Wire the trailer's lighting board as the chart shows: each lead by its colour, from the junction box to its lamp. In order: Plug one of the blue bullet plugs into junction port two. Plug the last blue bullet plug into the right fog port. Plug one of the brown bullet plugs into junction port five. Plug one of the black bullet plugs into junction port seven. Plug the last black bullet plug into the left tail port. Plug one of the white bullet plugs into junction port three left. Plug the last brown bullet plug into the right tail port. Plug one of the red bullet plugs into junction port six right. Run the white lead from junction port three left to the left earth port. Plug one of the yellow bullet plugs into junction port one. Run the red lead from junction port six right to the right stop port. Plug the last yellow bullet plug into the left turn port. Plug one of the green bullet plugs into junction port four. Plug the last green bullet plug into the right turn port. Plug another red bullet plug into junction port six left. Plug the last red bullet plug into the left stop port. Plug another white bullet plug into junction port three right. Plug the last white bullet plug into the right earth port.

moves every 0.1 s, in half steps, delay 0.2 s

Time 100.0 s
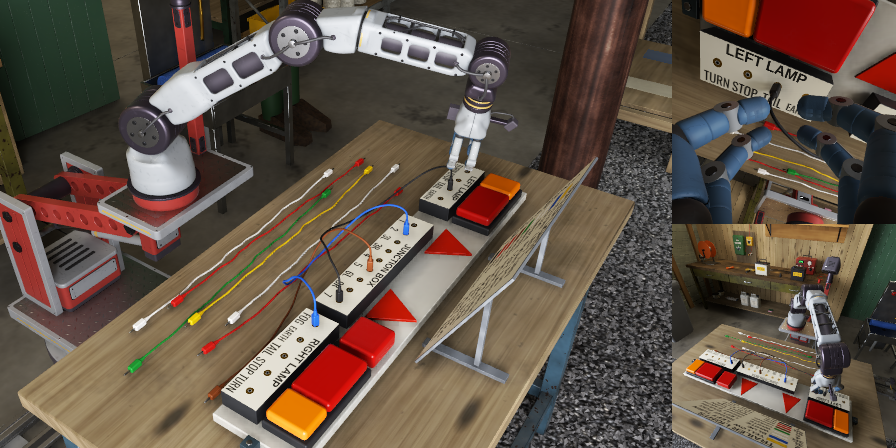C537 R570699578495598521476519405019t518482631i518518631m482519647r482480646e482630587

R400492424514550466500
R396500423509556466500
R392500424500560469500
R393504426495562472500
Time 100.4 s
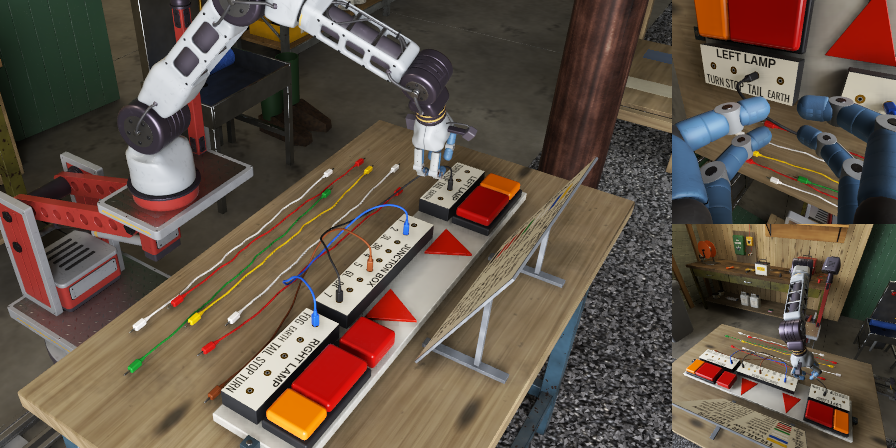C537 R554695564524592531457539419019t518482631i518518631m482519647r482480646e457608581

R392506430489562474500
R393508431483564477500
R391508433477564483500
R393510434473564490500
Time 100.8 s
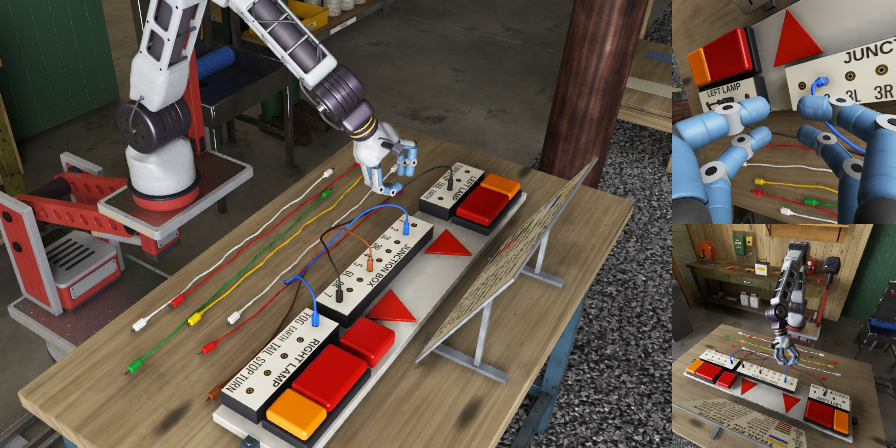C537 R533695548553584512436550441019t518482631i518518631m482519647r482480646e432595586

R394512436472560494500
R401512437470558496500
R401514437470556498500
R400518436467556501500
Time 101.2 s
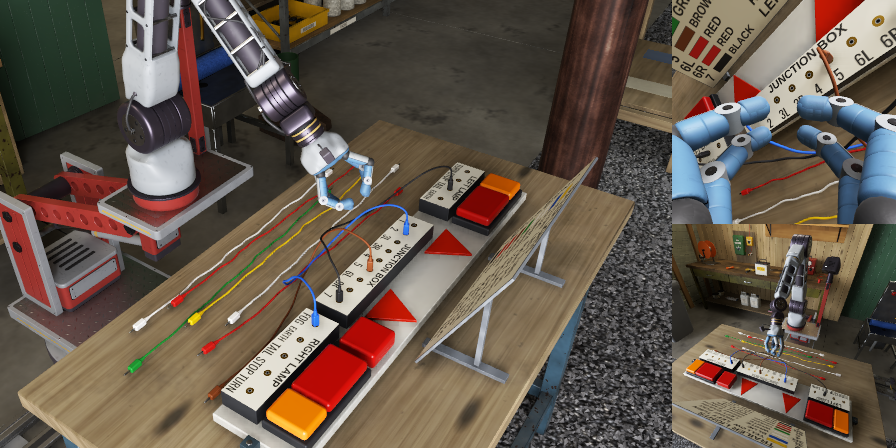C537 R511696533559577473420549465019t518482631i518518631m482519647r482480646e416589595

R400522436465556504500
R403522436465556510500
R410522437466554517500
R416524437467554524500
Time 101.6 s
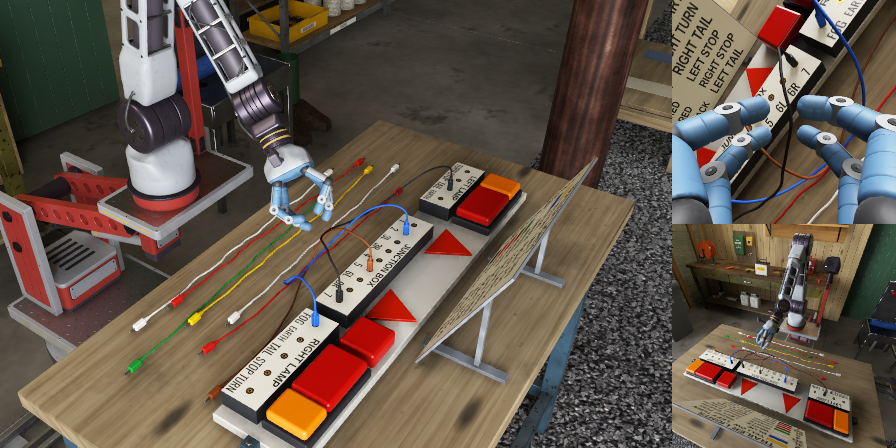C537 R490698519541566437411545489019t518482631i518518631m482519647r482480646e413588597

R423528442470552530500
R431530444474552534500
R441536449476550538500
R449548452479548541500
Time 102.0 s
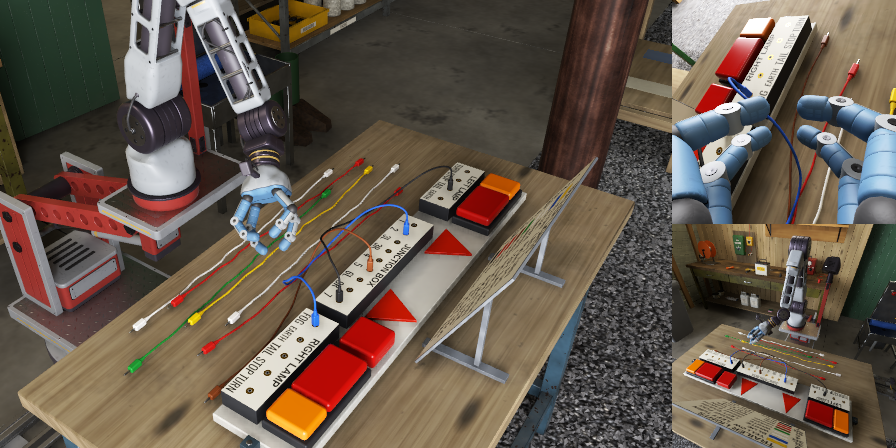C537 R470702505504553415406532515019t518482631i518518631m482519647r482480646e424592590

R463558460481542541500
R482564473486534537500
R496558487491522528500
R503546494497512517500
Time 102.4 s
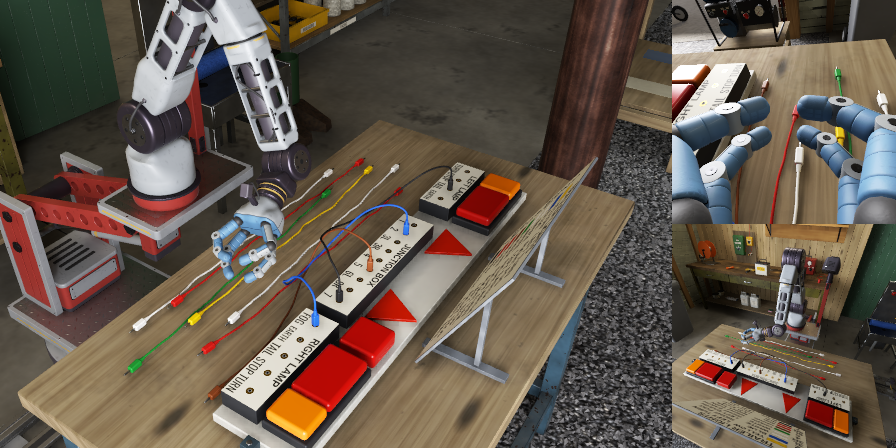C537 R457710495463535414410511543019t518482631i518518631m482519647r482480646e446604574

R503530497500504508500
hold
hold
hold
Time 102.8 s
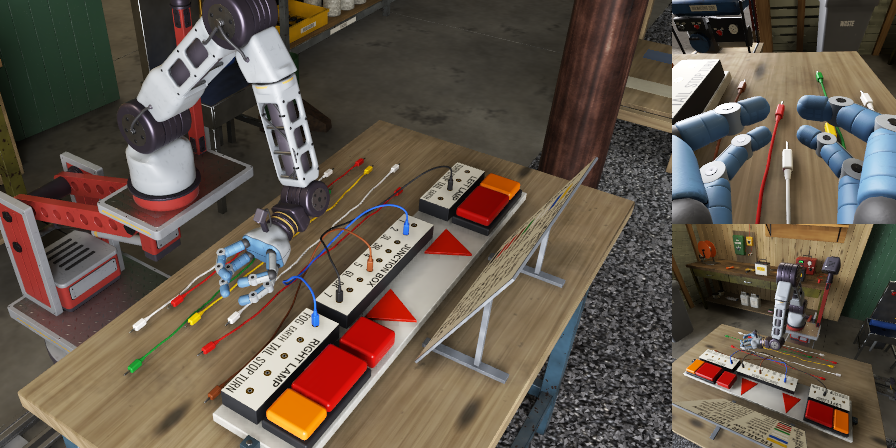C537 R456720494449526418415500552019t518482631i518518631m482519647r482480646e459616566

hold
R501522504501502499500
R503542509504506499500
R503550506
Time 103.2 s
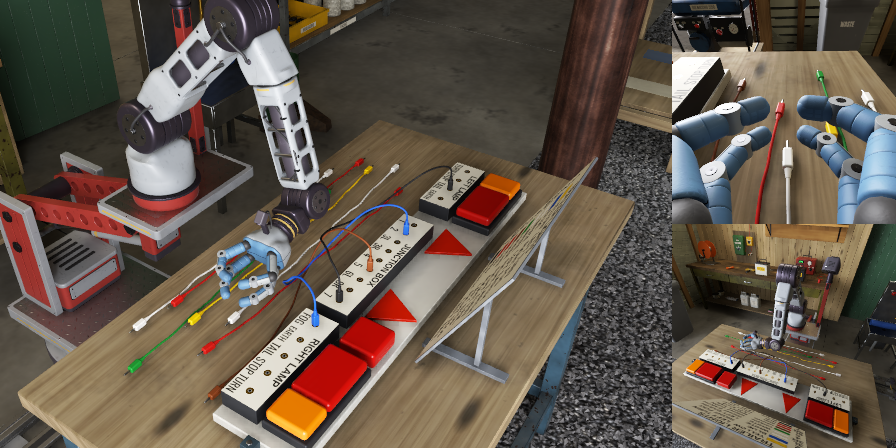C537 R456720494450526418415500552019t518482631i518518631m482519647r482480646e459617565

R501540501
R500530500
R500520500
R500510500
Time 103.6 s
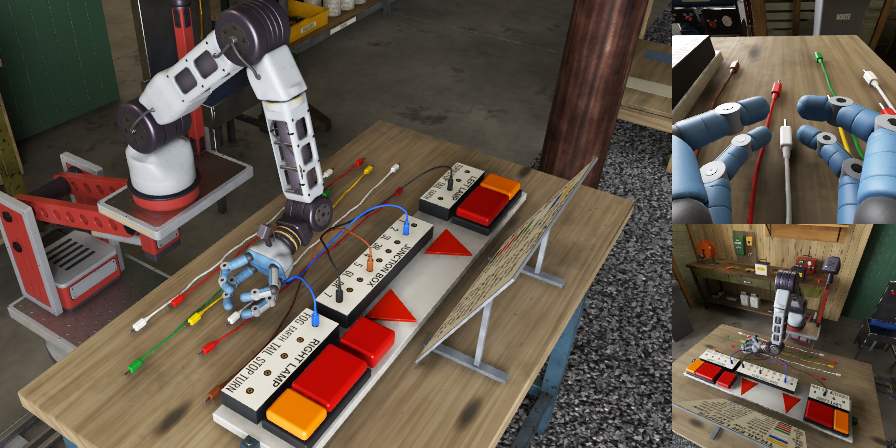C537 R456729495448527419416500554019t518482631i518518631m482519647r482480646e464622563

hold
hold
Rm500491500r500509500
Rm500480492r500520492
Rm500480492r500520492
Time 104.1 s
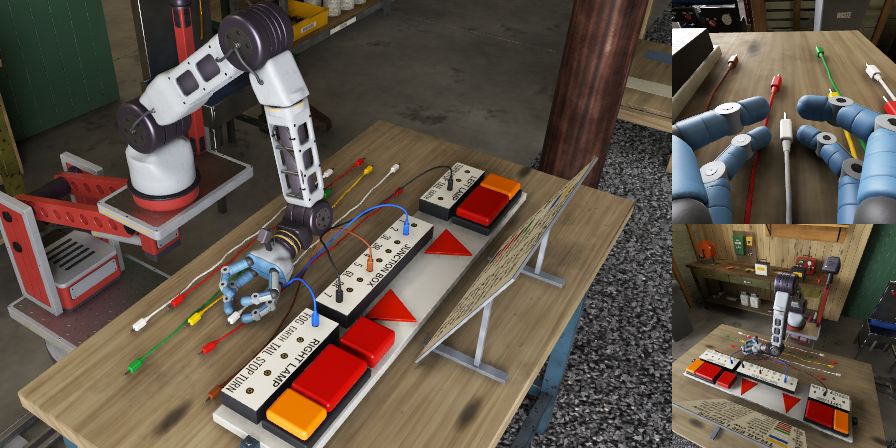C537 R456731495448527419416500554019t518482631i518518631m482519647r482480646e465624562

Rm500481491r500519491
Rm500481490r500519490
hold
hold
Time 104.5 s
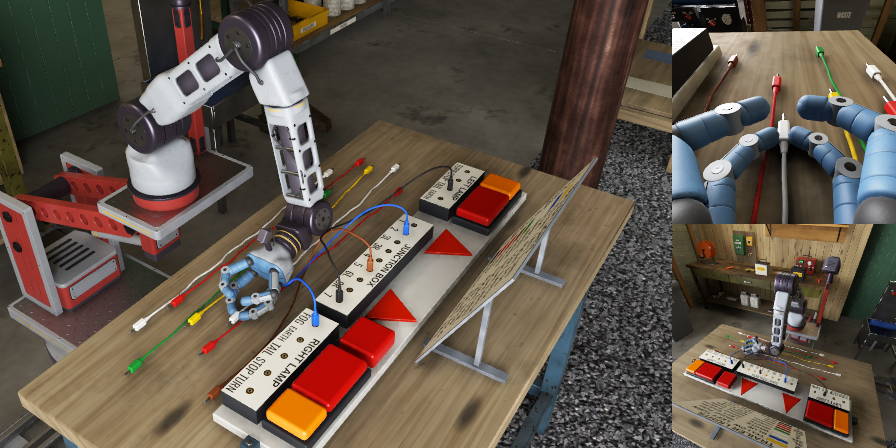C537 R456731495448527419416500554019t518482631i518518631m482511645r482488644e465624562

hold
hold
hold
hold
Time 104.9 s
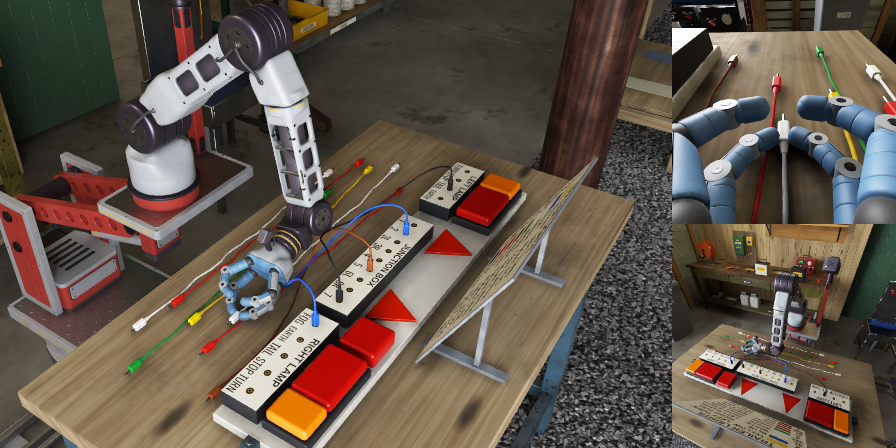C537 R456731495448527419416500554020t518482631i518518631m482511645r482488644e465624562

R499482501499498493500
R496462501500494486500
R492442500506486472500
R492436500510480459500
R493422504513476448500
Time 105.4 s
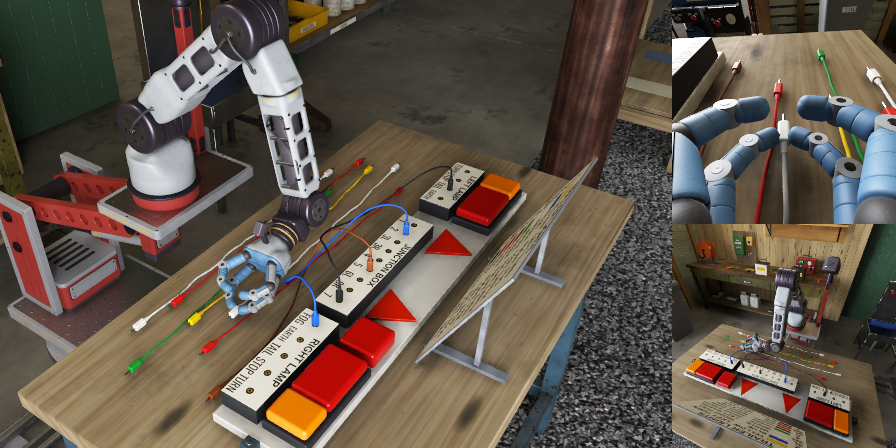C537 R456727495452531418415505552020t518482631i518518631m482511645r482488644e462620563

R500420506514472444500
R513418513516468442500
R531426520519464445500
R554434526523460452500
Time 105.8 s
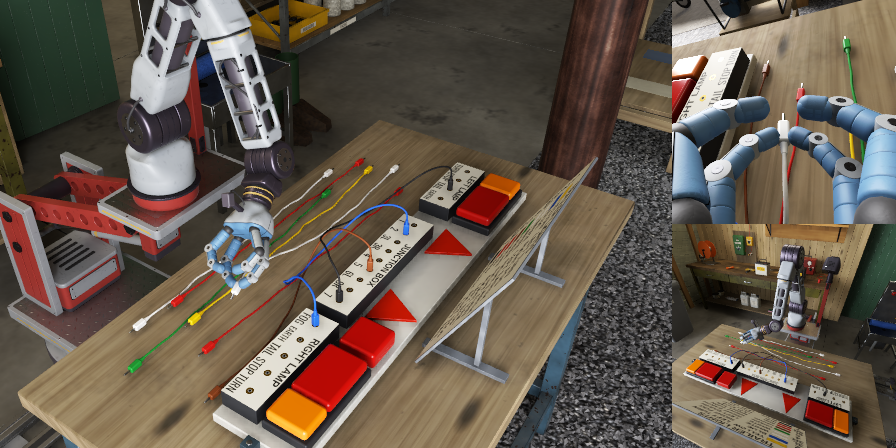C537 R456712495482551416413533538020t518482631i518518631m482511645r482488644e437599576

R572446530527456459500
R589458536534452469500
R597466539538450479500
R603472536538446487500
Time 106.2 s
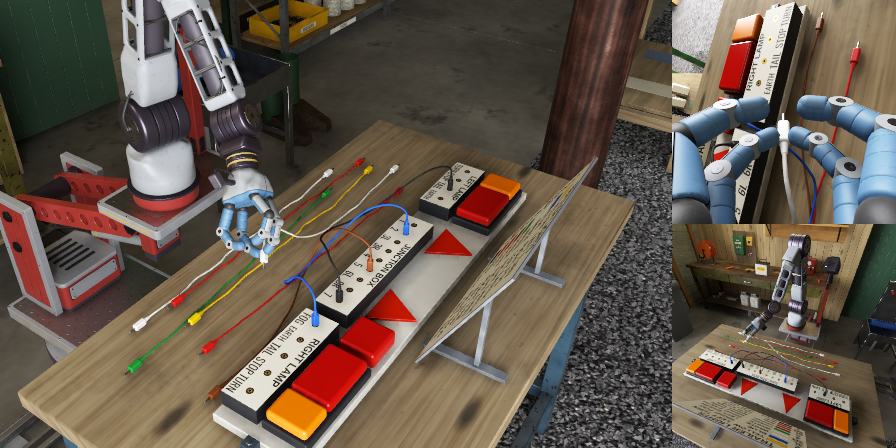C537 R469700502524564427419555522020t518482631i518518631m482511645r482488644e414589592

R602478535538446490500
R603482533538446496500
R604486532535446502500
R604492532532446510500
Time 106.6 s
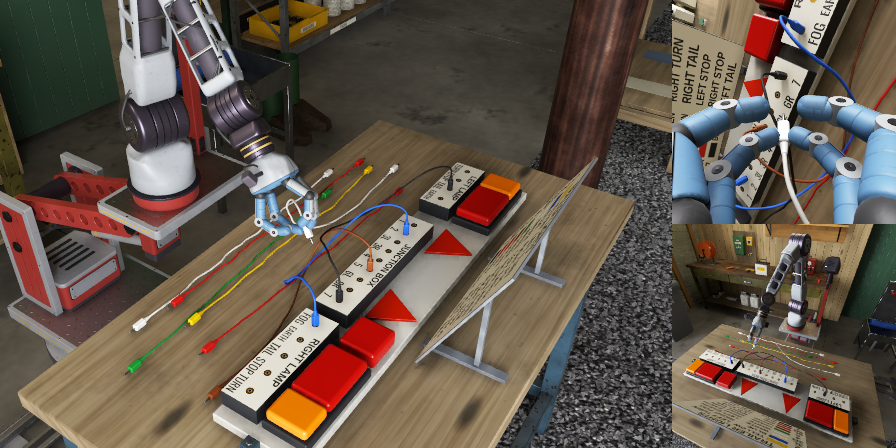C537 R489695511550577460418557507020t518482631i518518631m482511645r482488644e410588594

R603496533531446517500
R603500536528446526500
R600502536525448531500
R599508537518450538500
